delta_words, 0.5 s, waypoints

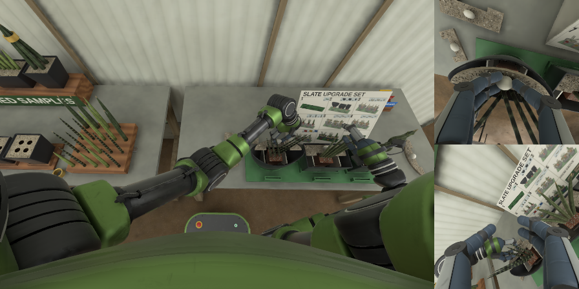R 443 559 310, 0 48 87, 57 72 -40, 36, tips 0 -27 146, 12 26 147, -12 26 147. L 279 755 382, -5 99 -11, 99 6 11, 16, tips 0 17 145, 12 -15 146, -12 -17 146. Base. Camera 942, 0 90 43, 100 0 0

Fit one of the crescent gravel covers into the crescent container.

R close 1t500500500i500500500m500500500 L down 36 near 2 tipright 1 close 15t500487496i500510496m500511495 B500500500
